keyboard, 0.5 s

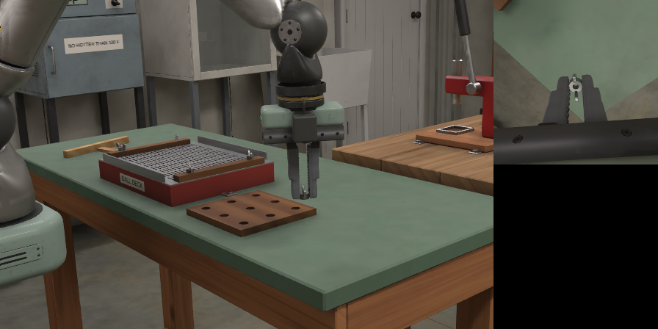R 70 273 949, 1 100 0, 100 -1 3, 13. Base. Camera 369, -1 24 97, 100 5 0

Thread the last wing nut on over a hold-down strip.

> a43 r15 w105 q17 x13
